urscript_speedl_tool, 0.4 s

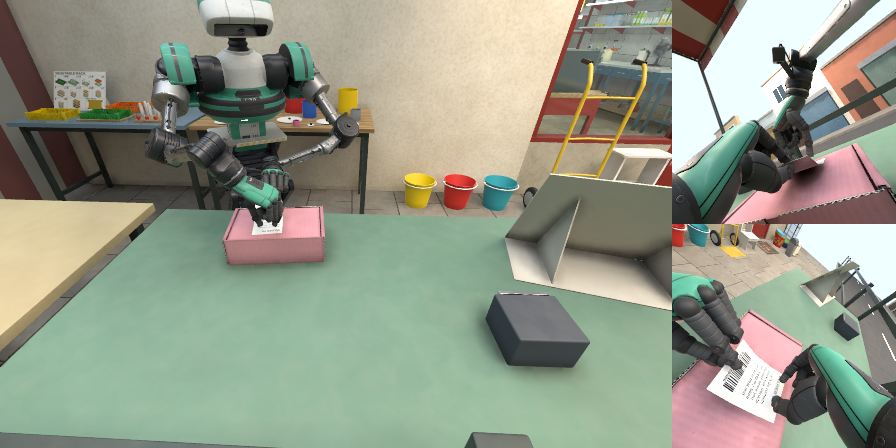R -172 409 660, -3 100 6, 100 2 3, 11, tips 15 28 124, 15 65 125, 6 44 75, -10 40 66, -22 39 60. L -182 399 745, 11 53 -84, -22 84 50, 0, tips 17 -39 124, 18 -49 125, 6 -45 63, -10 -43 56, -22 -42 51. Base. Camera 1297, 0 53 85, 100 -1 0

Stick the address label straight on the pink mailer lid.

speedl(in_tool([-0.002, 0.001, 0.034, 0.00, 0.00, 0.00]), a=5) # right
rq_move(226) # right
set_thumb([0.000, 0.000, 0.000]) # right
set_index([0.000, 0.000, 0.000]) # right
set_middle([0.000, 0.000, 0.000]) # right
set_ring([0.000, 0.000, 0.000]) # right
set_little([0.000, 0.000, 0.000]) # right
speedl(in_tool([0.000, 0.001, 0.006, 0.00, 0.00, 0.00]), a=5) # left
rq_move(255) # left
set_thumb([0.000, 0.000, 0.000]) # left
set_index([0.000, 0.000, 0.000]) # left
set_middle([0.000, 0.000, 0.000]) # left
set_ring([0.000, 0.000, 0.000]) # left
set_little([0.000, 0.000, 0.000]) # left
set_base([0.000, 0.000, 0.000])
